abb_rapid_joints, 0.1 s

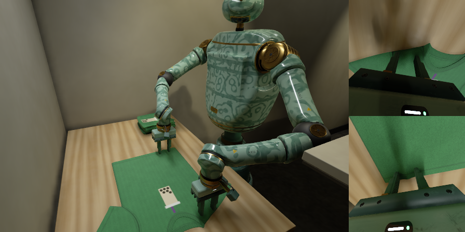R joints 65 9 -97 76 -142 87 -44, 426 -7 15, 1 0 -100, 100 3 1, 39. L joints 25 51 -38 91 82 -96 -35, 412 378 14, 1 0 -100, 100 3 1, 39. Torso joints 394. Base. Camera 694 754 560, -36 -84 -40, -92 39 0
T_ROB_R: MoveAbsJ [65.3,8.5,-96.9,75.6,-141.9,86.8,-44.1], vmax, fine, tool0;
T_ROB_R: g_MoveTo 39.2;
T_ROB_L: MoveAbsJ [25.3,51.1,-38.4,91.2,82.4,-96.0,-35.1], vmax, fine, tool0;
T_ROB_L: g_MoveTo 39.1;
Set_torso [394.2];
Set_base [0.0,0.0,0.0];

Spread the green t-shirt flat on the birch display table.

T_ROB_R: MoveAbsJ [65.1,8.0,-96.8,74.0,-141.5,86.2,-44.9], vmax, fine, tool0;
T_ROB_R: g_MoveTo 34.2;
T_ROB_L: MoveAbsJ [25.8,50.5,-38.5,90.0,82.2,-95.9,-35.8], vmax, fine, tool0;
T_ROB_L: g_MoveTo 34.1;
Set_base [0.1,0.0,0.0];
